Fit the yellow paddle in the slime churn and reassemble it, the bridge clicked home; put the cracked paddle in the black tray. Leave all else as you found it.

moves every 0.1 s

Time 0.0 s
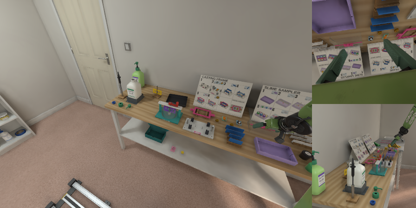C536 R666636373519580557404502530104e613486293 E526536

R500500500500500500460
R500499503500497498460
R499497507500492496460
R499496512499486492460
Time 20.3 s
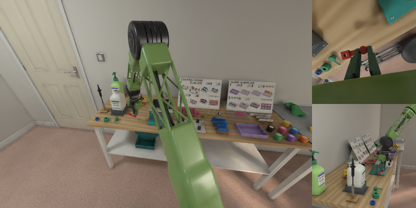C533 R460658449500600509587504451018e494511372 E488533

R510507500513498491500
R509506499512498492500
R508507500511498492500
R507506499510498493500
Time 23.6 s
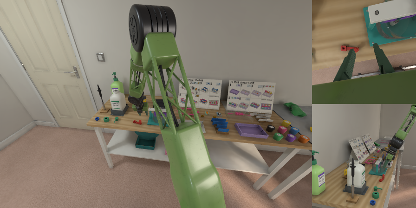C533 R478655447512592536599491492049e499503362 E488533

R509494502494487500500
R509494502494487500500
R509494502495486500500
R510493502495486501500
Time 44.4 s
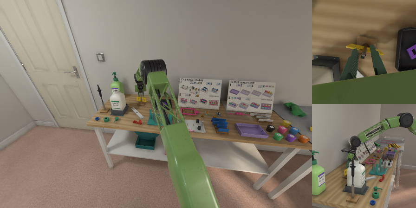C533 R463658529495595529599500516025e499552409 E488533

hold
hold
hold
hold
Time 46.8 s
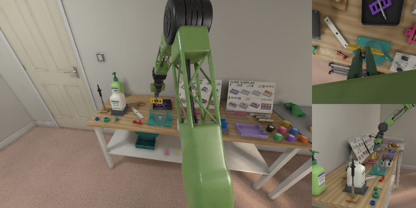C533 R505629471491595530596500529011e525498365 E488533

R528510462499499499500
R519525474
R509538486499499500500
R504540495
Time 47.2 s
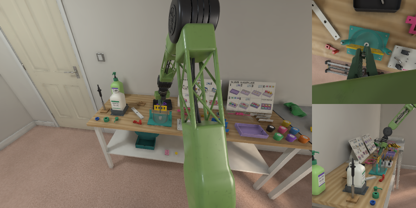C533 R512642461491595529595500530011e529497363 E488533

R502531499500500500500
R500517500
hold
hold
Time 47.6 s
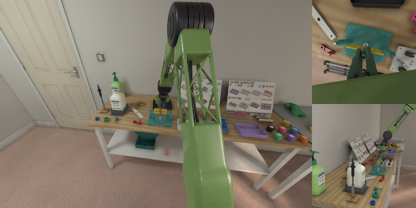C533 R512648461491595529596500530011e529500368 E488533

R500500500
hold
hold
R500506500
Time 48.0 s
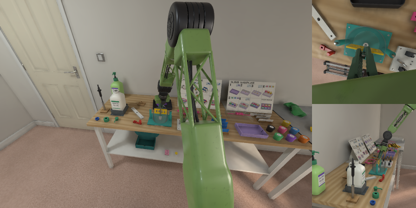C533 R512648461491595529596500530011e529500368 E488533

R499513500
R499515501
R500511500
R500509500
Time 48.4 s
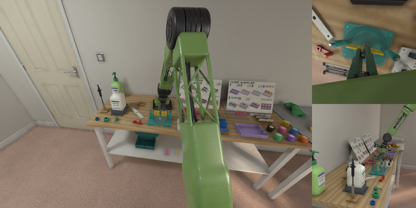C533 R512654462491595529596500530011e528503371 E488533

R500508500
R500506500
R500504500500500500521
R500502500
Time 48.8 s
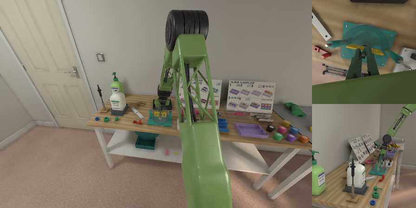C533 R512657462491595529596500530019e528505373 E488533

hold
hold
hold
hold
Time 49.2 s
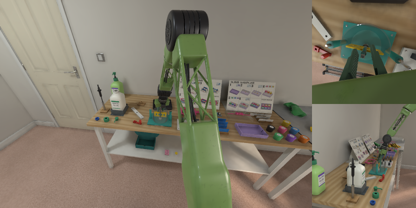C533 R512657462491595529596500530032e528505374 E488533

hold
hold
R501487498
R501472496
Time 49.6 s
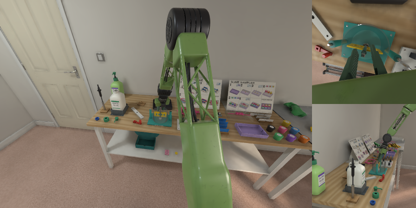C533 R512653461491595529596500530032e528503372 E488533

R499459494
R494458496500499500511
R478472503500497500500
R461492513500495500500
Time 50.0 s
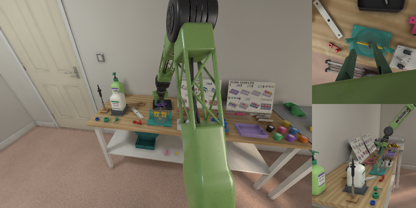C533 R505638461490595529595500532043e527496362 E488533

R453510519500492501500
R454516518501491501500
R455520518502491501500
R455524519502491501500
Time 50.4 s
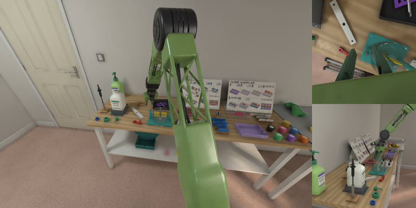C533 R485646469486595529589500545043e517504370 E488533

R457525519501491501500
R458526518501490501500
R460528518502491501500
R462529517501492501500
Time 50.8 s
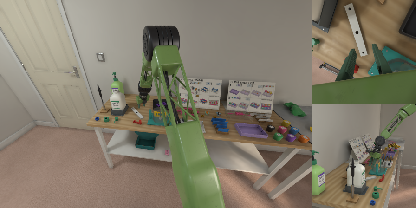C533 R467658478481594528582500557043e506515381 E488533

R470528515501495501500
R479523511501497501500
R489513506
hold
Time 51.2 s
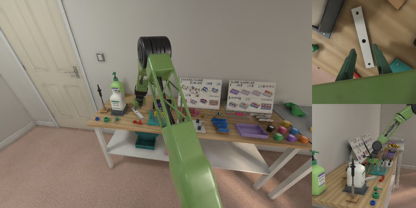C533 R459666481479594527580500560043e500524388 E488533

hold
hold
R498510503
R496519506
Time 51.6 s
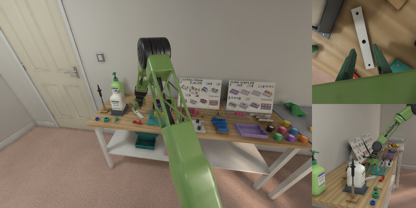C533 R459669483479594528580500560043e500525389 E488533

R494525508
R495523507
R496519506
R496515505
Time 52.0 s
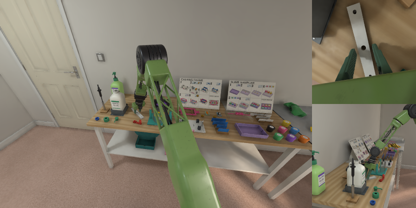C533 R457678485479594528580500560043e497532394 E488533

R497510503
R498508501
R499504500
R500501500
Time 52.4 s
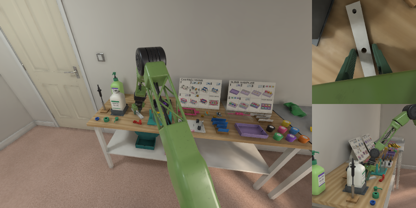C533 R456681486479594528580500560043e496535396 E488533

hold
R500500500500500500460
R500499500500500500460
R500500500500500500460
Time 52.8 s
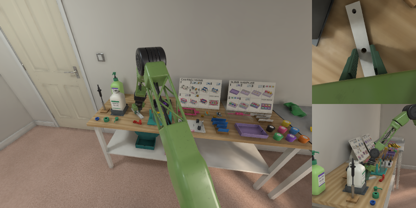C533 R456681486479594528580500560032e496535396 E488533

R500500500
hold
hold
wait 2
R500495500
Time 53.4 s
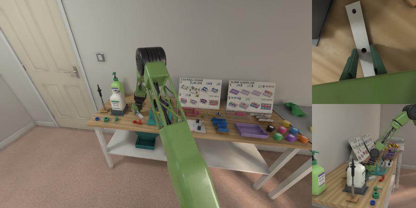C533 R456681486479594528580500560031e496535396 E488533

R500490500
R500483500
R500478500
R500466500
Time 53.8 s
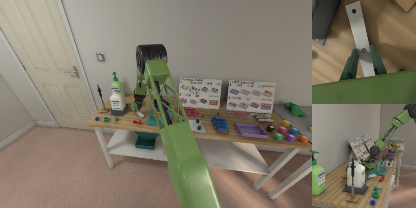C533 R456674486479594528580500560031e497531393 E488533

R502456499
R509452496500496500500
R518453492500492500500
R528457487500487500500
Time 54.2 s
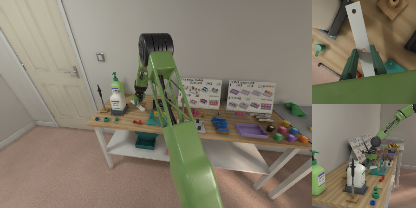C533 R460654484478594527576500565031e503519384 E488533

R534462484500483500500
R538470482499481500500
R541474480499480500500
R544477479500481500500
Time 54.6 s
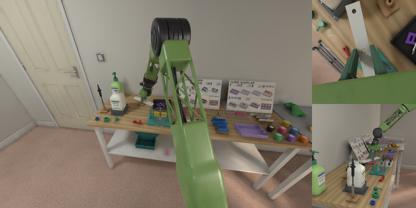C533 R476640476471594520555500583031e516508376 E488533

R546481478500481500500
R547486478499480500500
R549491478499481500500
R549500478499483500500
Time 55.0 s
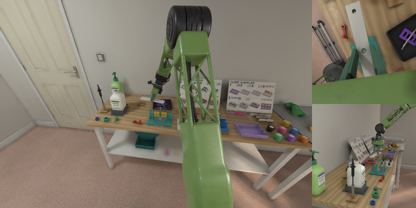C533 R497633466466594511529500596031e530502370 E488533

R545509479500485500500
R532521485500490499500
R518526492499495499500
R506519498
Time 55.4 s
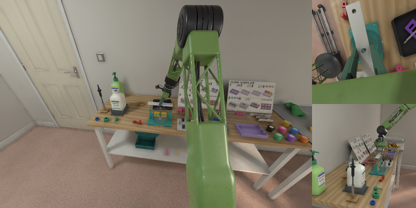C533 R511640460465594505514500599031e538502372 E488533

R502506499500500500500
hold
hold
hold
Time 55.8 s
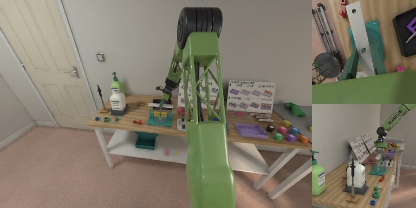C533 R511642459465594505514500599031e538503372 E488533

R500500500
R500504501
R500510501
R500513500
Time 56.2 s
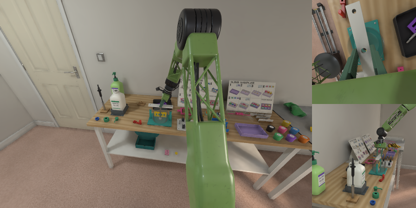C533 R511644460465594505514500599031e538504374 E488533

R500512500
R500510500
R500508500
R500505499
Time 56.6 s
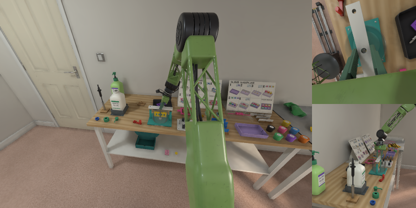C533 R511648460465594505514500599031e538506376 E488533

hold
hold
hold
R500502500
R500505500
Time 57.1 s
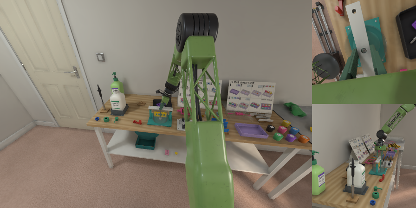C533 R511649460465594505514500599031e538506377 E488533

R500506500
R501506500
hold
hold
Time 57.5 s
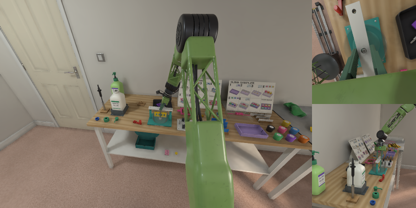C533 R512650460465593506514499599031e538507377 E488533

hold
R499504500
R499501500
R499498500
R499497500
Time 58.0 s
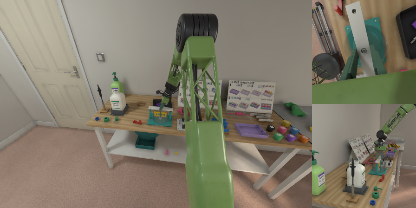C533 R511650460465594505514500599031e538507377 E488533

R500497500
hold
hold
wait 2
R499501501
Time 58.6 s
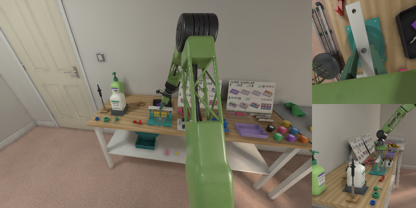C533 R511649460465594505514500599031e538506377 E488533

R499503501
R499504500
R500505499
R500505500
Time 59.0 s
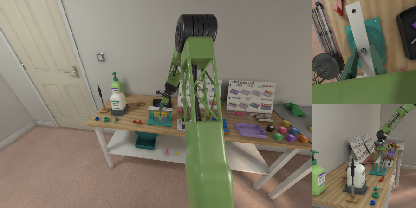C533 R511651460465594505514500599031e537507378 E488533

hold
R500500500
hold
hold
R500503500
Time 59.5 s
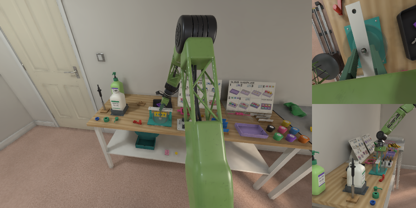C533 R511652460465594505514500599031e537508378 E488533

R500506500
R500507500
R500506500
R500506500
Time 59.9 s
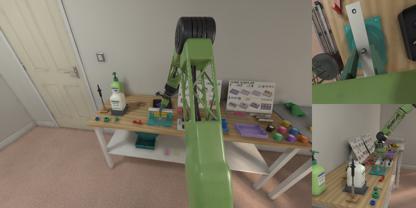C533 R511654460466594505514500599031e537509380 E488533

R500509500
R500512500
R500514500
hold
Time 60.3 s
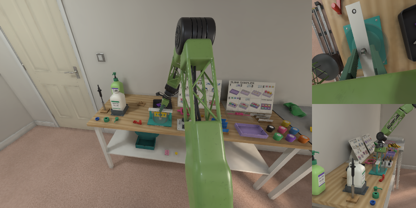C533 R511654460465593505514500599031e537509380 E488533

hold
R500509500
R500505500
R500501500
R500497500
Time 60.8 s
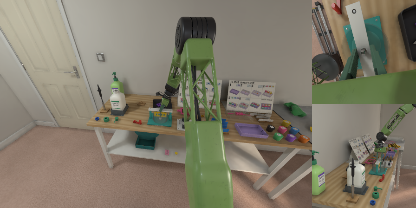C533 R511654460465593505514500599031e538509379 E488533

R500496500
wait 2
R500498500
R500500500500500499515
hold
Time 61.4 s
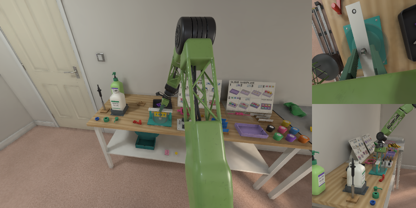C533 R511654460465594505514500599032e537509379 E488533

hold
hold
hold
hold
R502488500
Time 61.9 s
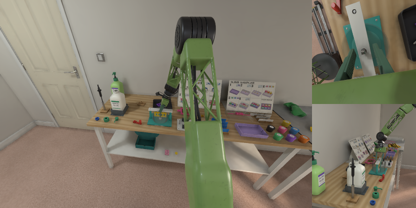C533 R511654460466594505514500599047e537509379 E488533

R502476499500500500489
R493468495500501500500
R480470493500503500500
R466479490500504500500
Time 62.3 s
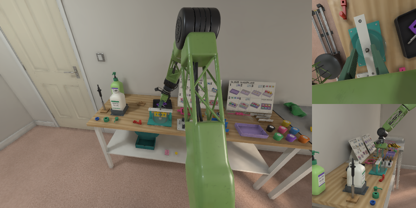C533 R508642458466594506516500599036e536502371 E488533

R458493488499505499500
R454504490499506499500
R454508490500507500500
R456514491500507500500
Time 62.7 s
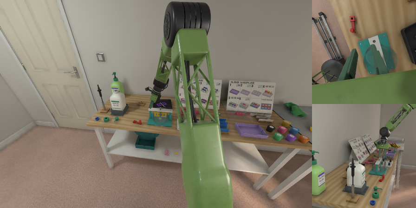C533 R488641454467594508525500597036e524501367 E488533

R457518492500506499500
R459522494500506499500
R461526495500506500500
R466532497500506500500
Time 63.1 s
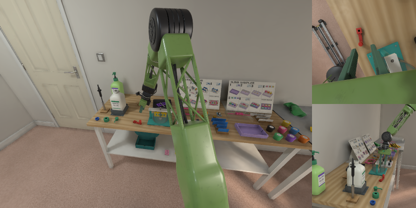C533 R470651451470595511534500594036e512505370 E488533

R470535499500505500500
R478532501500503500500
R486527502500502500500
R494515501
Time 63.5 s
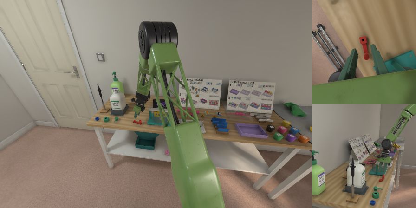C533 R460665451471595513539500592036e503513377 E488533

hold
hold
hold
R497510501
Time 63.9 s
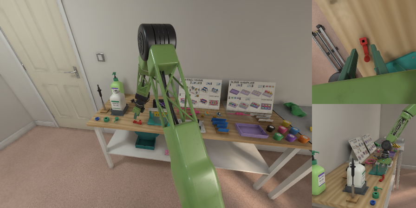C533 R459666451470595513540500592036e502514378 E488533

R493519502
R491525503
R492524503
R494521503
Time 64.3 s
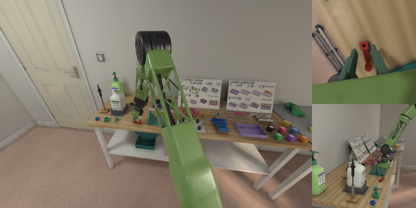C533 R456676452471595513539500592036e498520384 E488533

R495515502
R496510501
R498508502
R499504501
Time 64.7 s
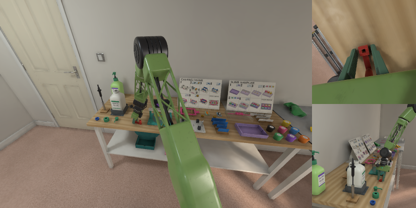C533 R454681453471595513539500592036e496524387 E488533

hold
hold
R500500500500500500465
hold
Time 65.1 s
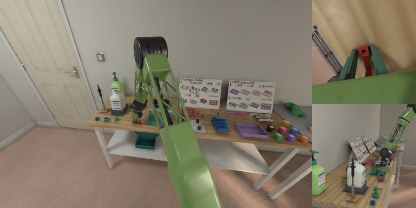C533 R454681453470595513539500592032e496524387 E488533

hold
hold
hold
hold
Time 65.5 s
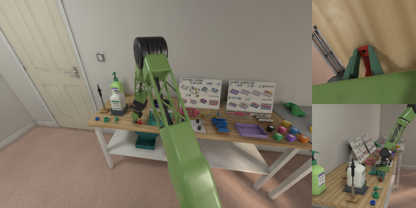C533 R454681453470595513539500592023e496524387 E488533

hold
hold
R500495500
R500490500
R500484500
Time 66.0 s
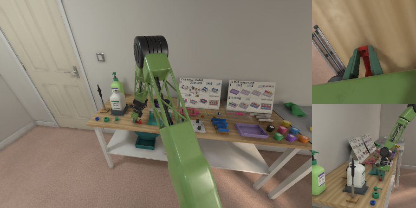C533 R454679453470595513540500592023e497523386 E488533

R501479500
R505469500
R511461502499499500500
R522459503499497500500
